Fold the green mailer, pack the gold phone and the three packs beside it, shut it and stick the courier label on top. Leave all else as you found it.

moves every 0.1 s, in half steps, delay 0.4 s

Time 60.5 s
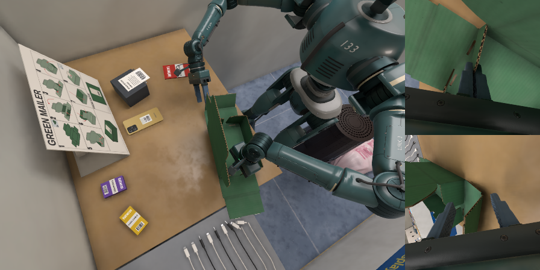C565 R518676367519566428461573556060e540624474 L545683298488599494454500589002e611603264

R546496475500516500500e489484482
R517484461503508502500e481484464 L499502502503500499500
R499480449515504506500
R495486440529506509500 L499502506
R495490431536508513500
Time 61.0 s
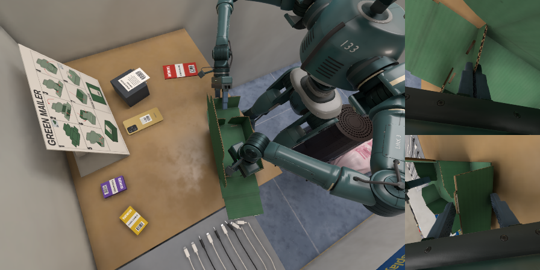C565 R535677362504565424473574562060e539619475 L545683298492599494454502589002e610603265

R495492426539508517506 L498500508504504500497
R494502442539508517500 L498500508
R488510468540510515503
R487516490542512514500
R490520497542512514490
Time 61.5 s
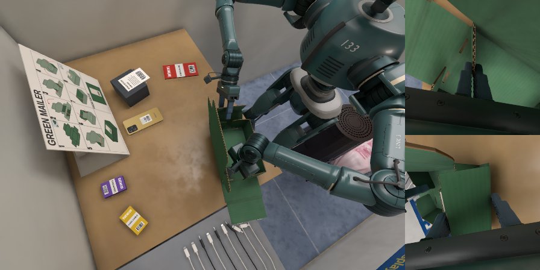C565 R535672349494580441472556578063e533614459 L545683297493599493453502588005e610603265

R495522502541512513500
R495526504535510515490 L498502503502502501500
R495528504527508517500
R498530503515504518488
R500532504505502519500
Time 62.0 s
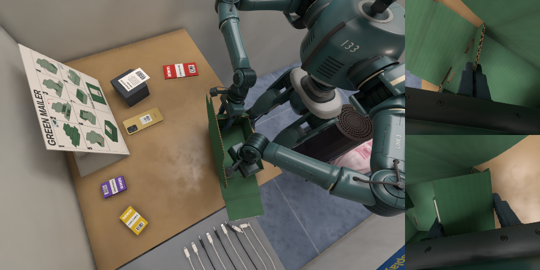C565 R533676344477595480477515596060e532605427 L545683297493600494453502588002e609603265

R503536502498498520490 L498502503
R506538501495494520490
R511538501494494524490
R511536501491494525490
R502526501491492525490e504508489
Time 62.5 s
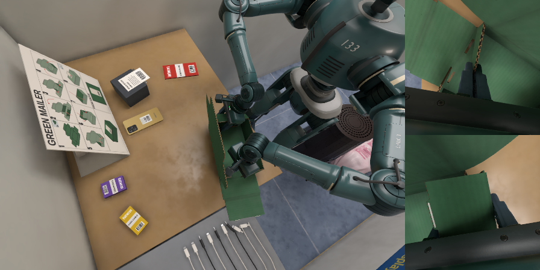C565 R531679346461592496484498599058e535604417 L545683298493600494453502588003e609603265

R498514499493492521490e501502494 L495500504503504504497
R500508496495492513490e504502493
Re501504494
hold
hold
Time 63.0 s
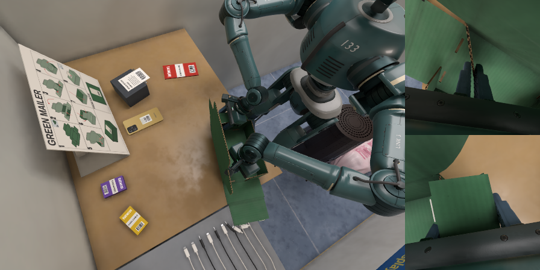C565 R531684349447585494484498599063e535605415 L545683297493600493452502588007e610603265

hold
R493506501499490506500 L491504511
R480506512499488506500 L490502517
R467504523499486506500 L490502526
R460502530500486504500 L490504531
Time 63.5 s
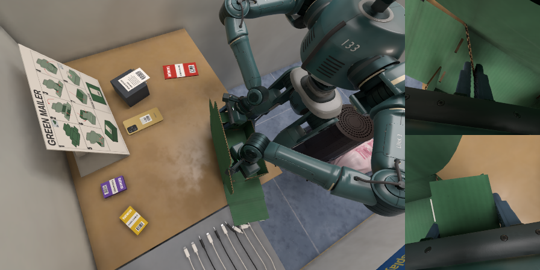C565 R531684349447584493484498599063e535605415 L545683297493600494452502588007e610603265

R455502535501484503500 L487504532
R452502537503484504500 L487504532
R450500541503484504500 L486504533
R449502542501486503500 L485506535501504503500
R448500540501486503500 L483506534
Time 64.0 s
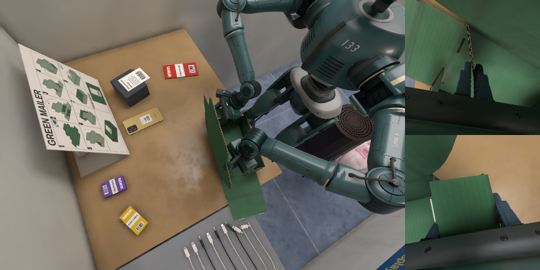C565 R523685355448585489477499597063e532603425 L543682303492600494453502588006e606603267

R448500540501486503500 L483506534501502503500
R449500538500486504500 L482506540
R452500537500488504500 L480506544
R455500535500488504500 L479508546
R458500529500490504500 L481508542
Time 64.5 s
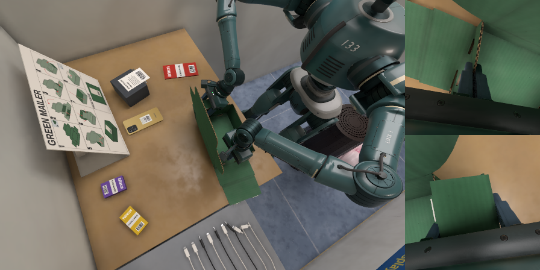C565 R510685366451586484466497594062e531600439 L539683311490599495454500589003e600603271

R464500523499490506500 L483508539
R470500520498494503510 L486508533502502501500
R482500513498496503508 L493508521
hold
hold
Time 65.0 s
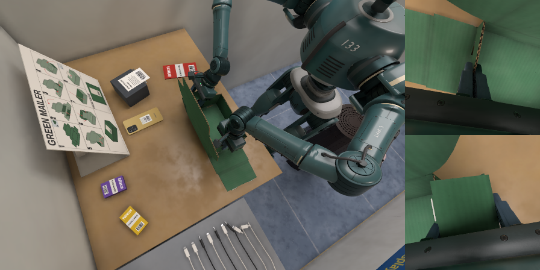C565 R500685374453586481457497590062e531599448 L535683321490599494454500589003e594604276

R501500498499498502504
R507494495492492493500
R514486492485486485506
R517476494480484478500
R522470494480482470512
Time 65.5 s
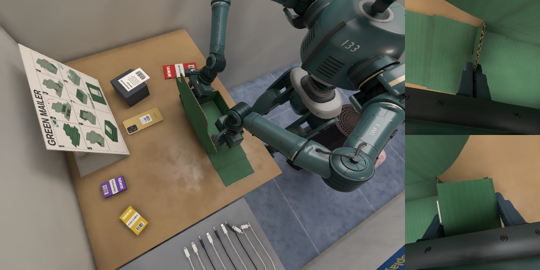C565 R497684377452585479455497589072e531598452 L533683324489599495454500589003e591605279

R523468492479482468500
R521466491477484467513
R519470490477486467500
R518472489477486467505
R516476488478488469500
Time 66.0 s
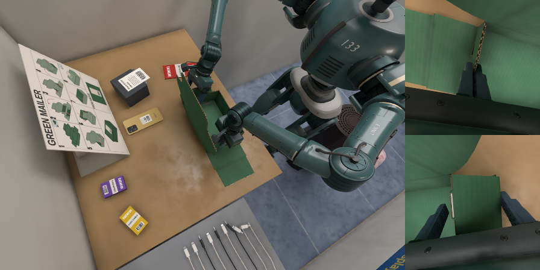C565 R502678375475588459445522580090e534596462 L533683324489599495454500589002e591605279

R514478487479490472500
R512480486479490477500
R511482485481492480500
R509488484488496484500
R509492484494498490500
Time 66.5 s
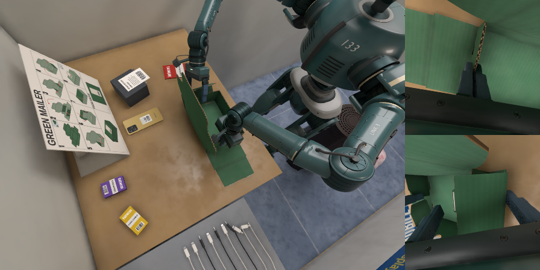C565 R506671372505580440447553566104e536604469 L533683324489599495454500589002e591605279

R507496488496498495500
hold
hold
R508504507490504494494
R515508515481508489488e518540538
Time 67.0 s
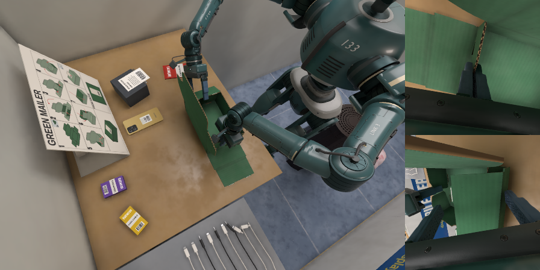C565 R509667369517572433452565558104e536609469 L533683324490599495454500589002e591605279

R510510515484506491500e518546533
R502510505493500496485e511536513 Le500496504
R498512499503500502500e501514498
R497514498512504507482
R498512495523506513500
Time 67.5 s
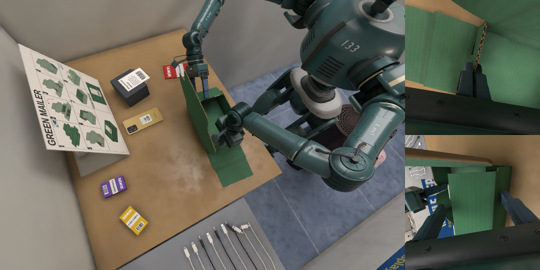C565 R510669371518565426457573553092e538615474 L533683324490599495454500589002e591605279

R502510492531508518493
R501510489536508518500
R499510490534508517500
R499508490528508516500
R499508490523508515500
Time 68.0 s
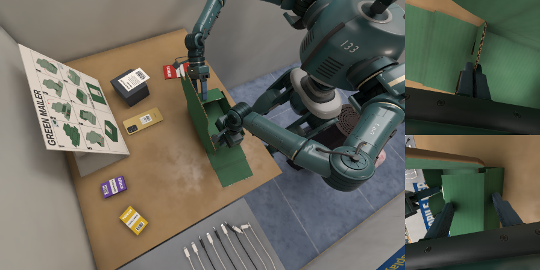C565 R510672370509576436454560565063e537611471 L533683324490599495454500589002e591604279

Re493474471
R499502497505502503497
hold
hold
R500500500
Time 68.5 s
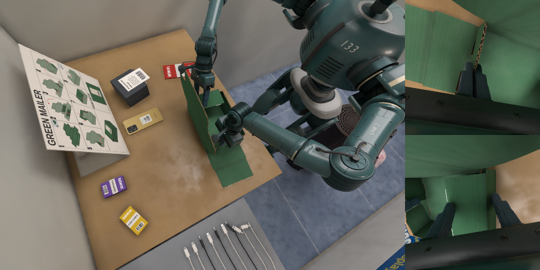C565 R510673368495589455452537580063e533602462 L533683324490599495454500589002e591604279

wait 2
R502504501509504505500
R503506502519510511500
R503506502524512514500
R501508503524512514496
R498510503521510512500
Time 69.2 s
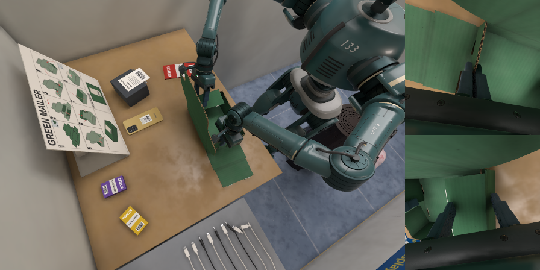C565 R510674368493590458453534581060e533600460 L533683324490599495454500589002e591604279

R498514503518508512494
R496518507518508512500
R495522509519506511493
R492522510516504509500
R490526513511504509500
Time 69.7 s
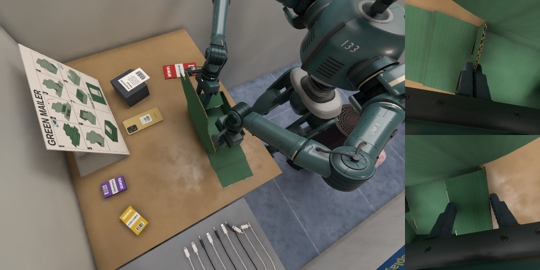C565 R511675368479595477459513590056e532593449 L533683324490599495454500589002e591604279

R491534516509504512500
R490542517508504514488
R489550519505504516500
R488556521504504518500
R488560525504504518500
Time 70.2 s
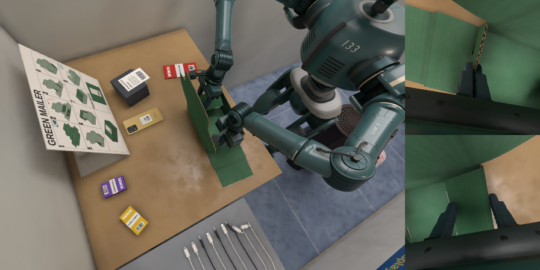C565 R511675368470594483461504592055e532591444 L534683324489599495455500589002e591604279

R486562529504504518500e496526491
R481564533505506516500
R494504499505500491510e500498496 L494504499
R493506501501500498500
R495504493496498507507
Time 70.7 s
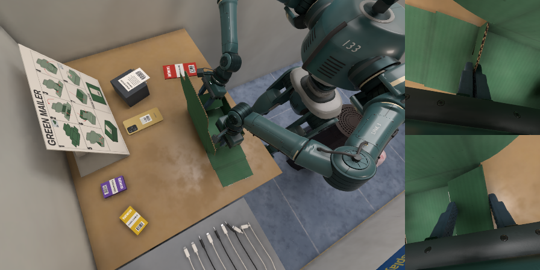C565 R511676368453585476460504592053e532592446 L534683324489599495455500589002e591604279

hold
hold
hold
R500502500502500501503
hold
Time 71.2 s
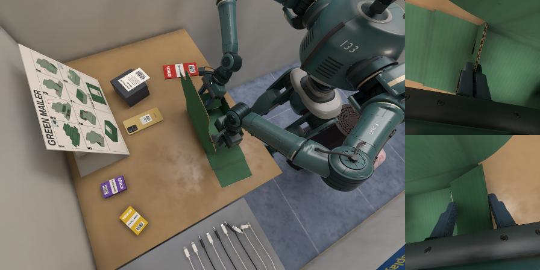C565 R510676368452583473460507591054e532593448 L533684324490599495454500589002e591604279

R500500500
R497492501504500497500
R496482500508502498500
R498484495508502498500
R502492492506502497500e503484479
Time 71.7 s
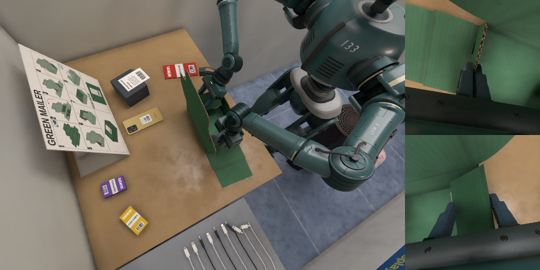C565 R510676368451583474460505592057e532593447 L533684324490599495455500589002e591604279

R502500492505502496500
R501502494504502497500
R500502496503500499500
hold
R501500498
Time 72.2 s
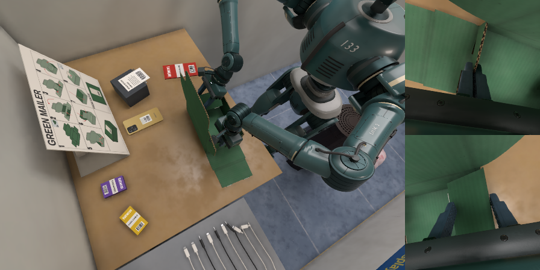C565 R510673367453586479462501592057e532589444 L533684324490599495454499589002e591604279

R501500498500500500500
hold
R498506499502500501500
R498512499502500501496
R497516501502500501500
R498520503501500503492
R497524505
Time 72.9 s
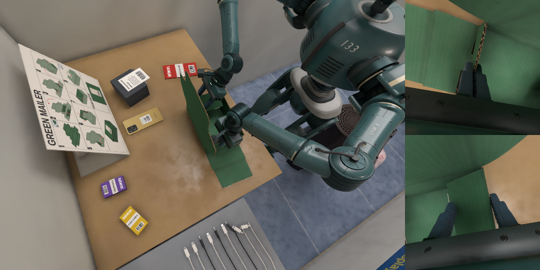C565 R510674366454587481462500593057e532589442 L533684324490599495454500589002e591604279

R499524506499500502493
R498522508
R498518508498500503490
R496518511498502503500
R496522511498502503490
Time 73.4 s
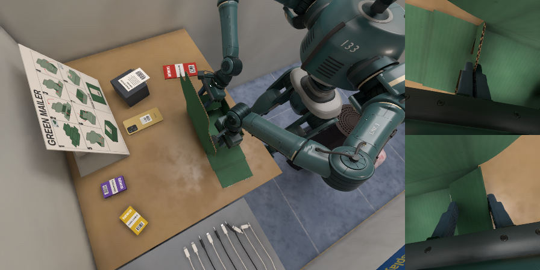C565 R509677367452586482462498593049e532591441 L533684324490599495454500589003e591604279

R496526516501502503490
R495526518503502504490
R490526522503502504490
R486526524503502502490
R488524521504504500490
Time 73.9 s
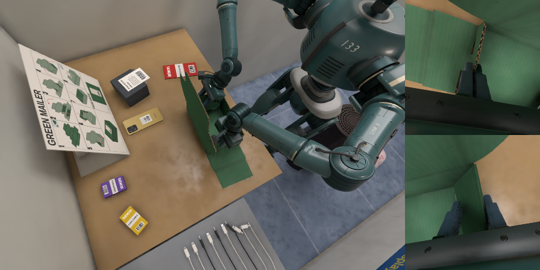C565 R509679368449583479462500592037e531594443 L533684324490599495454500589002e591604279

hold
R491522516507504499500
R492520514507504499490
R492520514
hold
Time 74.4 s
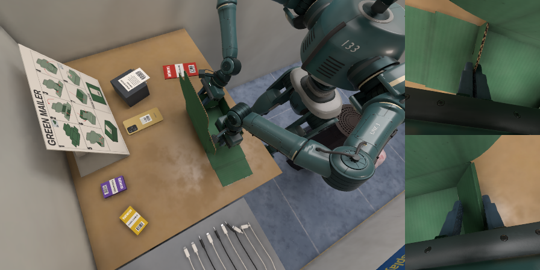C565 R508680370447581477461501592033e531595445 L533683324490599495455499589002e591604279

hold
R493516512504504500490
hold
hold
hold
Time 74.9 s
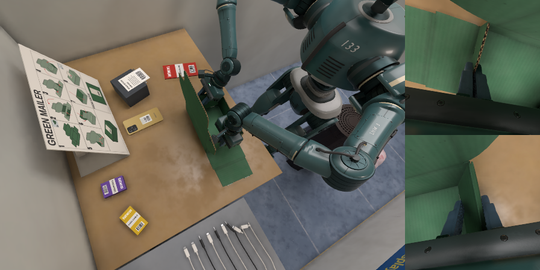C565 R508681370447582477461500592030e531595445 L533683324490599495455500589002e591604279

R494514510506504501490
hold
R495512509
hold
R496510507504504500490
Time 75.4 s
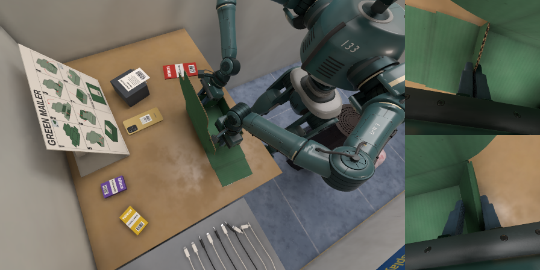C565 R507681371447582477461501592027e531595446 L533683324490599495455500589002e591604279

R496510507
R496510507505504503490
R496510507505502503490
R496510503503502502490
R496508503504504500490
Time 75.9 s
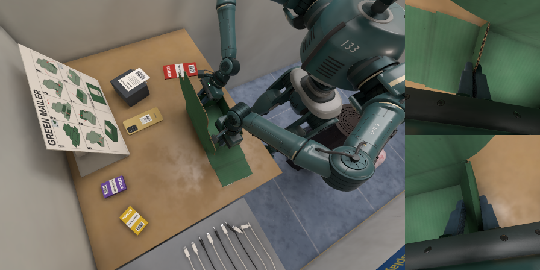C565 R507682371447582478462501592024e531595446 L533683324490599495455500589002e591604279

R497506501504504500491
R497506501503502502492
R499506502503502502492
R499504502502502501493
R500504500502502501493
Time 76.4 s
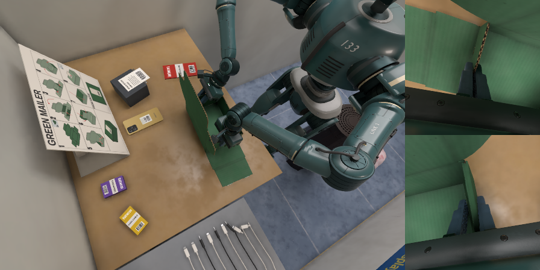C565 R507682372447582479462500592016e531595446 L533683324490599495455500589002e591604279

R500504500503502502494
R498504499503502502494
R498504499503502502494
R498504499502502501495
hold
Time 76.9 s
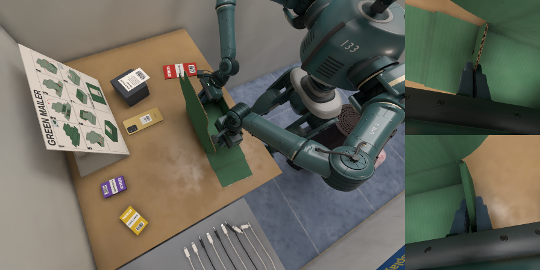C565 R507683372447582478462500592011e531595446 L533683324490599495454500589002e591604279

hold
hold
hold
hold
hold
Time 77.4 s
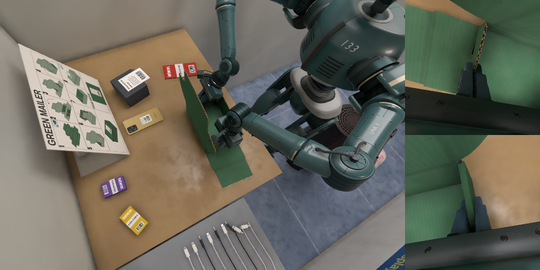C565 R507683372447582479462500593009e531596446 L533683324490599495454500589002e591604279

hold
hold
hold
hold
R498502499
